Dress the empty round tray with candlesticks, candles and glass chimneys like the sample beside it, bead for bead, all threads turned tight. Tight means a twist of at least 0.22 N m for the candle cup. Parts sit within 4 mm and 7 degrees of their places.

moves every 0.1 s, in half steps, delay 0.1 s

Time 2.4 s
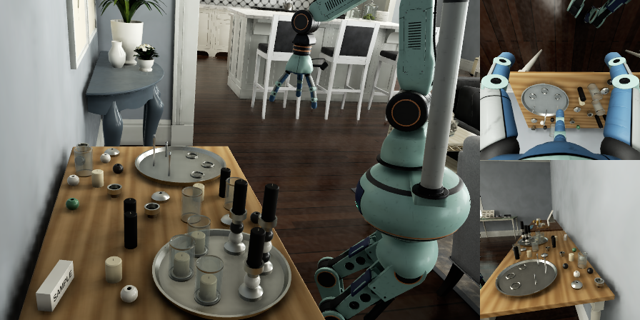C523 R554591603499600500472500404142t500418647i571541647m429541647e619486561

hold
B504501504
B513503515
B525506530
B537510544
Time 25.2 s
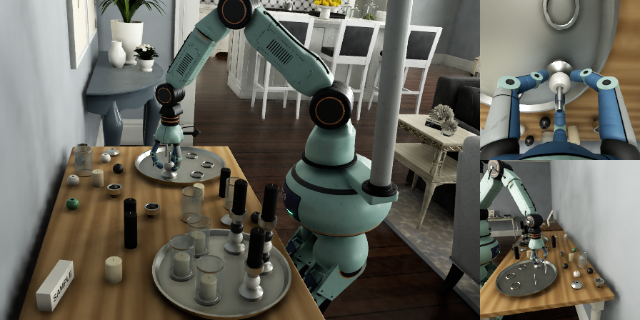C523 R452653582500600500472500404044t500470646i525515646m474515646e502521563

R500496500i502501501m499501501
R500480500
R501460498
R501436498
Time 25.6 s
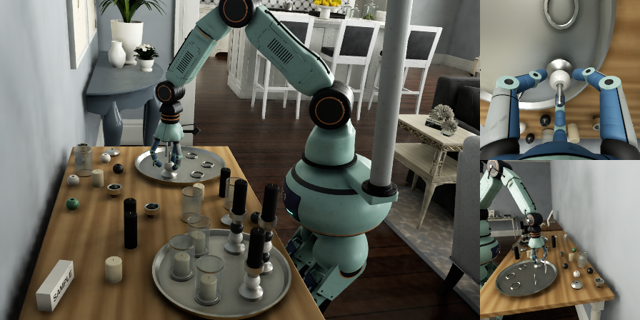C523 R452649582500600500472500404047t500469647i527516647m473516647e504518562

R500418492t500496500i503502500m497502500
R505414470
R510422445t500497500
R512440422
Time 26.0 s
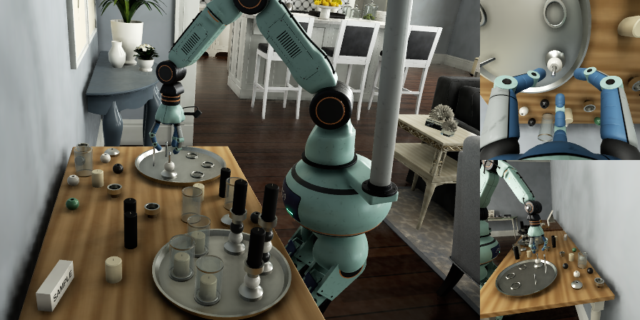C523 R453631575500600500472500404053t500465647i530517647m470517647e513508556

R512454410
R514466402
R515474400500502500500
R511482399
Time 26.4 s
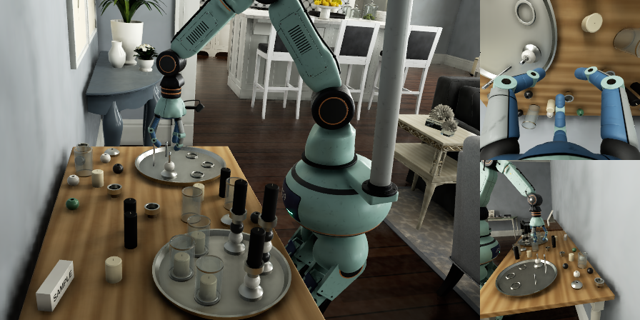C523 R456623554500600501471500404054t500465647i530518647m470518647e521501547

R509486398
R507490396
R503494397
R499498396498500499500
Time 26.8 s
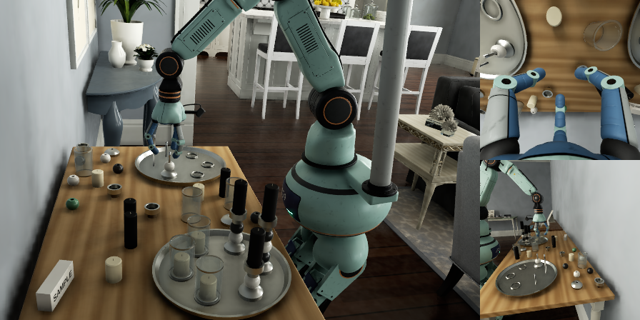C523 R458620531500600501471501404054t500465647i530518647m470518647e523500538

R495500396
R492504398
R488506399
R484508397
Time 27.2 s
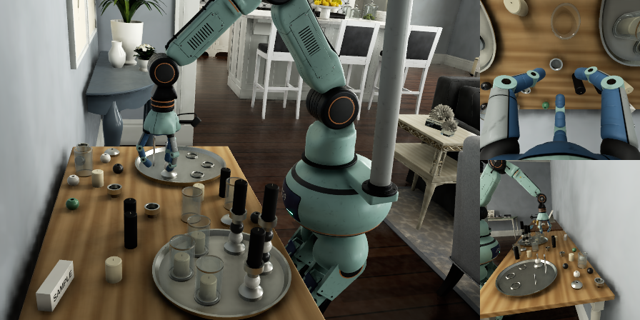C523 R456621508500600501471501404054t500465647i530518647m470518647e521503529

R482512397
R480514396
R478516396
R477520400
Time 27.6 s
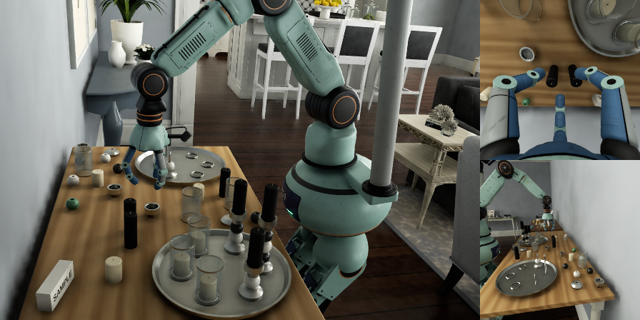C523 R452624485501600500471501404054t500465647i530518647m470518647e515511519

R475522399
R475526401
R476530403499502502500
R476538403
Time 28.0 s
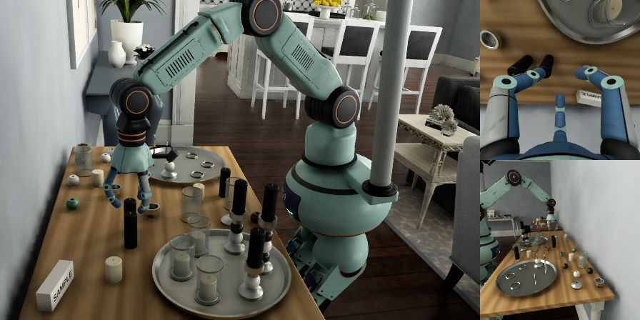C523 R447630464501600501470501405054t500465647i530518647m470518647e509523506

R477542408
R482546426
R489548447
R492542469
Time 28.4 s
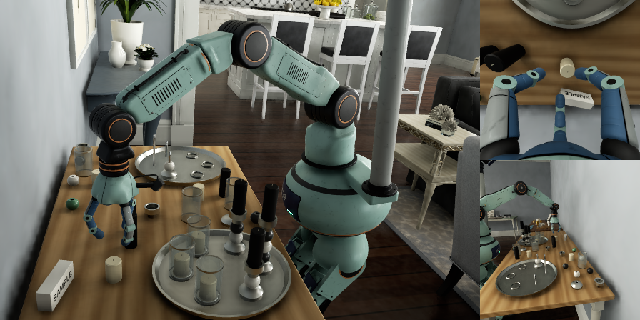C523 R443639447500600501470501405054t500465647i530518647m470518647e505539496

R496532486
R499516496
hold
R500500500
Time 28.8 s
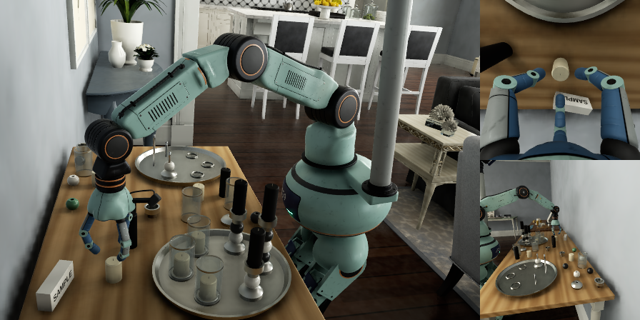C523 R443644445500600500470500405054t500465647i530518647m470518647e504543494

hold
R500502500
R500510500
R499522498
R499534498
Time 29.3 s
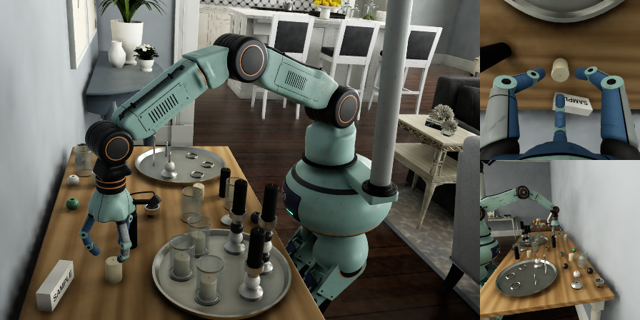C523 R443646445500600500470500405054t500465647i530518647m470518647e503544494

R500540500498500499500
R500534500
R500526500t500507500i494497500m505497500
R500516500t500513500i489494500m510494500
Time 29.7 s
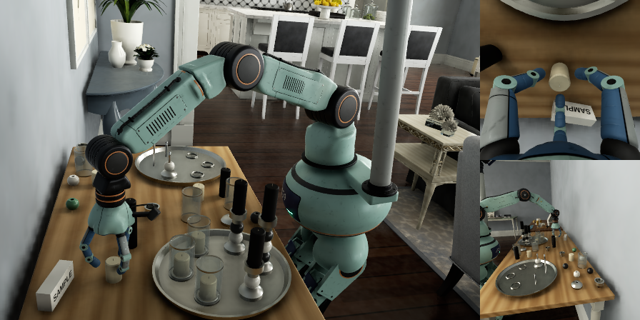C523 R443653445500600499470500405052t500466647i530517647m471517647e502548493

R500510500t500513500i489494500m510494500
Rt500513500i489493500m510494500
Rt500506500i495497500m509495500
Rt500504498i495496497m505497498
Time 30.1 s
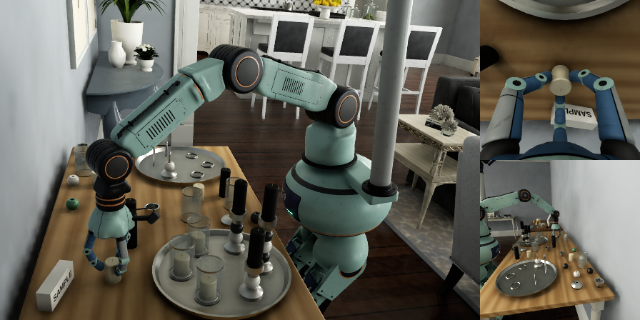C523 R443654445500600499470499405032t500478648i521513648m479513648e502549493

Rt500508495i489493493m510494494
Rt500510494i487492492m512493492
Rt500508496i489494495m509494495
R500498500i490495496
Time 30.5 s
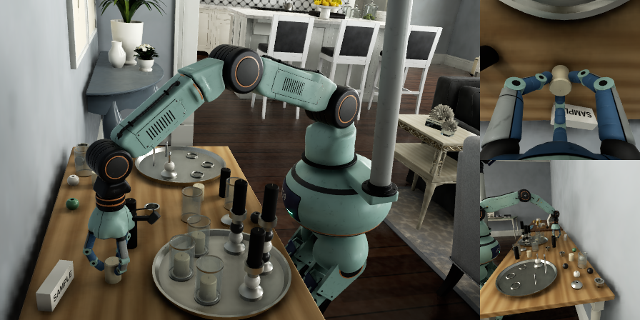C523 R443655445500600499470500405030t500478646i520512646m479512646e502549493

R502490501t500508497
R503478505i490494496m510495496
R510464517t500509497
R518452532
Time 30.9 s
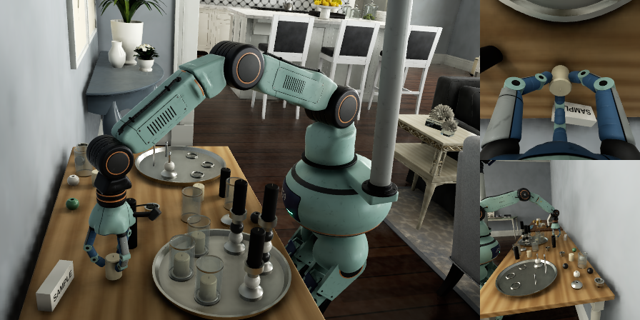C523 R444650446500600499470499405031t500478646i520512646m479512646e503544494

R532452553
R545456574t500509496i489493495m511494495
R551464584i488493495m512493495
R552470586t500511495i487492494m513492494
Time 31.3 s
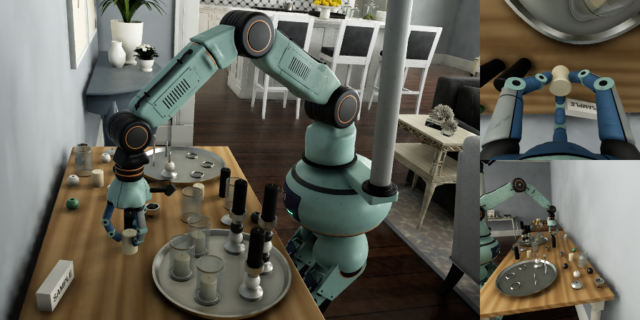C523 R452641461500600499470499405031t500478646i521512646m479512646e509526503

R552476586i486492494
R551478588
R547480589
R542480591
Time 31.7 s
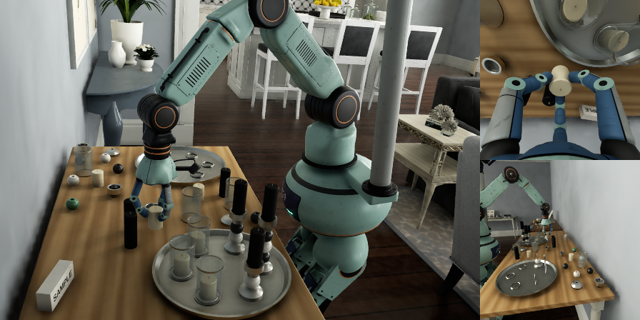C523 R463636480500600499470499405030t500478646i520512646m479512646e516512514

R533482595
R518486597
R491490595
R465494590
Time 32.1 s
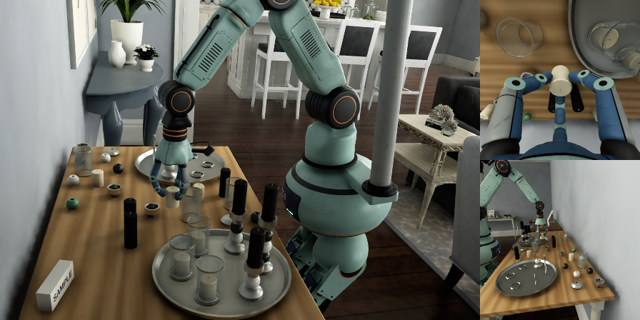C523 R466633501500600499470499405030t500478646i520512646m479512646e520505525

R455500576
R456506558
R466510538
R479512523
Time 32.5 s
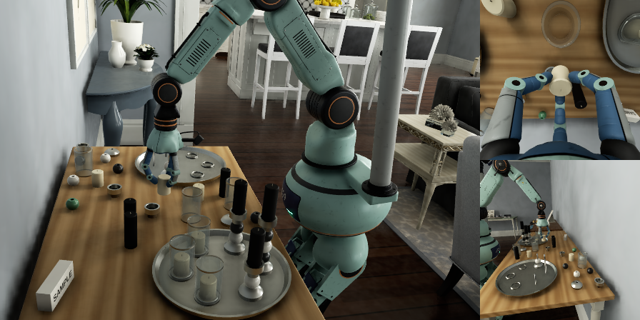C523 R458634514500600499470499405030t500478646i520512646m479512646e515507530

R491508510
hold
hold
hold
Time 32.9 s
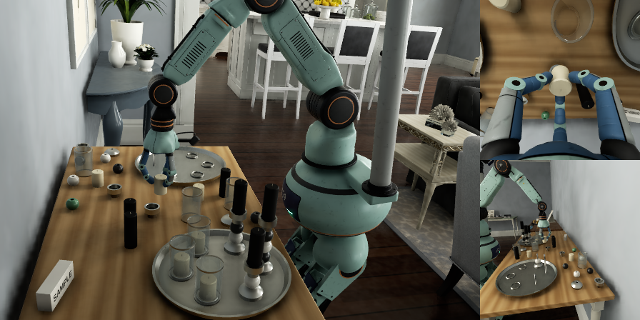C523 R456635516500600499470500405030t500478646i520512646m479512646e514508531

R500500500
B499498500
B496494500
B493488500
B489481500
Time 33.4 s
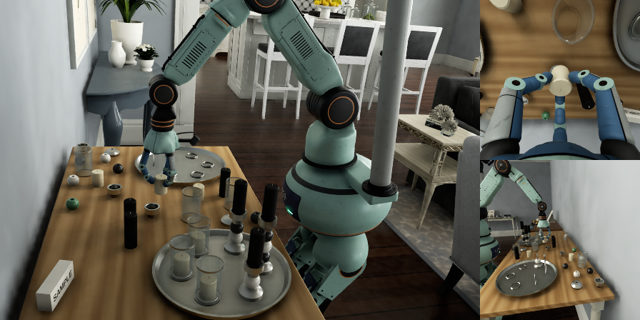C523 R457635517500600500470500405030t500478646i520512646m479512646e515508534

B486475500
B484471500
B483468500
Rt500510496m514493494 B481466500
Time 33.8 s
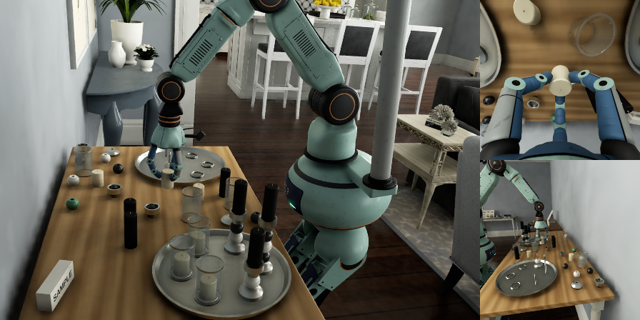C523 R461635530500600500470500405030t500478646i520512646m479512646e519508547

B481466500
B482467500
B484470500
B486474500
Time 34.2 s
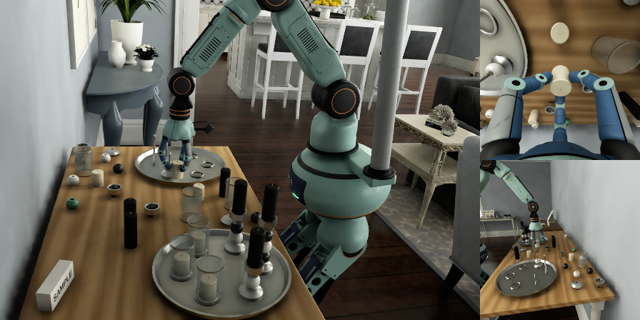C523 R465635546500600499470499405030t500478646i520512646m479512646e523508563

B488479500
B491484500
B495491500
hold
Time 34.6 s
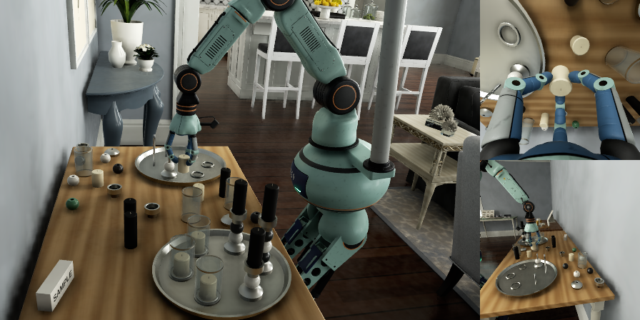C523 R468635556500600499470499405030t500478646i520512646m479512646e526508571

hold
hold
hold
hold
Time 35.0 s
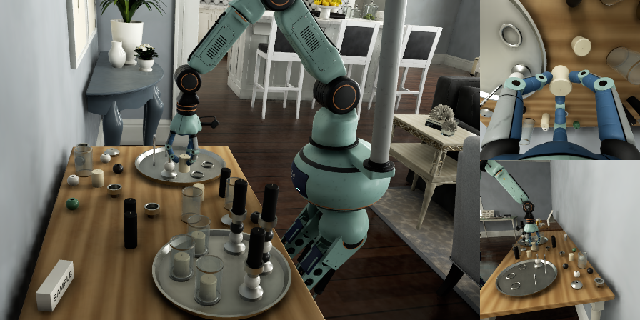C523 R468635555500600500470500405030t500478646i520512646m479512646e526508571

R500494506
R502488513
R506490531500498500500
R509498548
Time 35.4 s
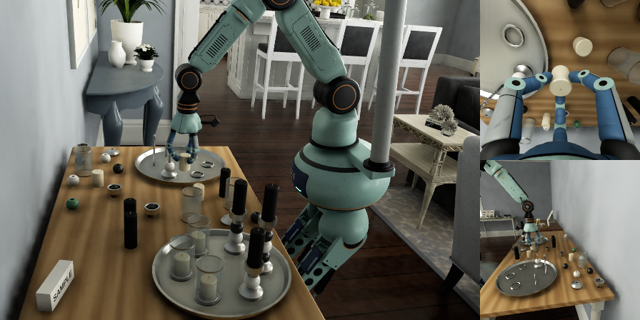C523 R468633558500600500470500405030t500478646i520512646m479512646e527506573

R511510564
R513520577
R514526579502498501500
R514530575
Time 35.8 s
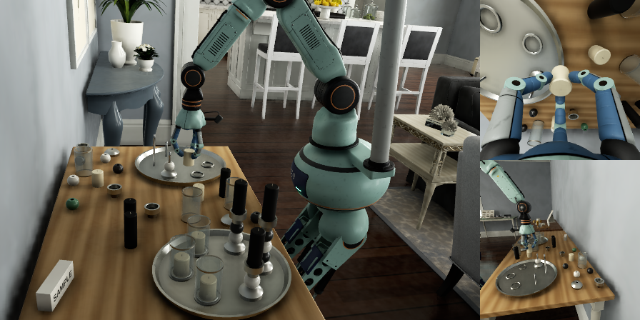C523 R471636573500600499471499404030t500478646i520512646m479512646e526506579

R511534562
R508534550500498500500
R506528531
R503522518
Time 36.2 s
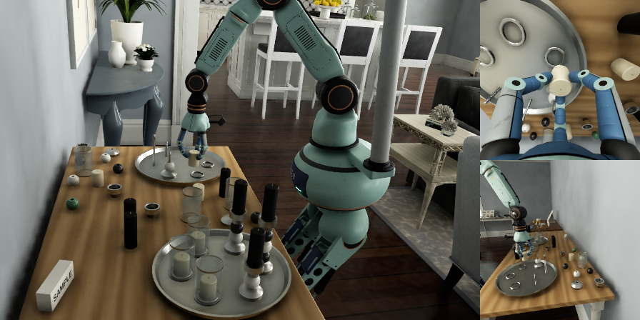C523 R473643586500600499472499404030t500478646i520512646m479512646e523509584

R500512506
hold
hold
hold
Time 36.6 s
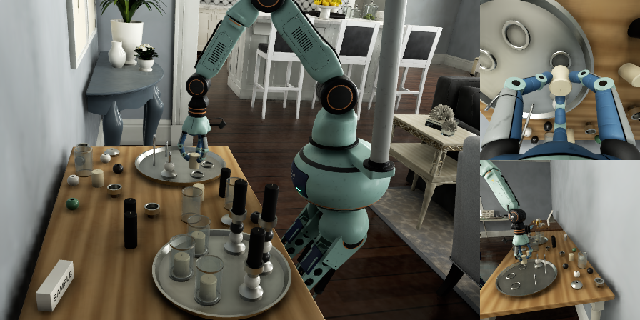C523 R473646587500600500472500404030t500478646i520512646m479512646e522510584

hold
R514510502
R527520506
R519522506
R504520501
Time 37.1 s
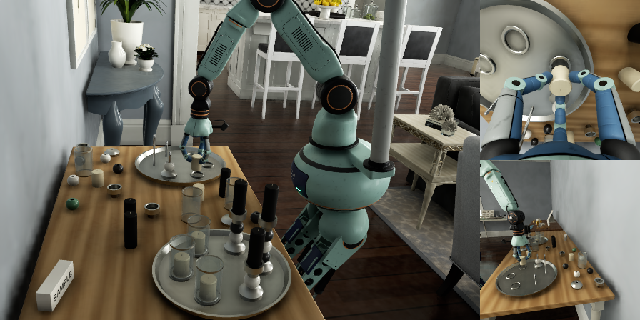C523 R477648588500600500472500404030t500478646i520512646m479512646e521510585

R498518499
R498516499
R500512500
R500510500
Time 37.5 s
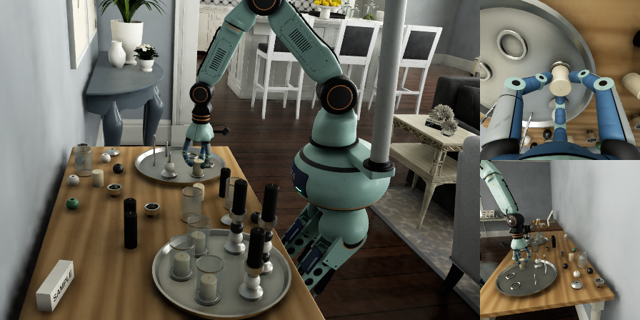C523 R476652588500600500472500404030t500478646i520512646m479512646e518513585

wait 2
R500500500
hold
Rt500507497i490493495m510494495
Rt500503499i496498499m504498499
Rt500499500i501501500m499501500
Rt500497500i503502500m497502500
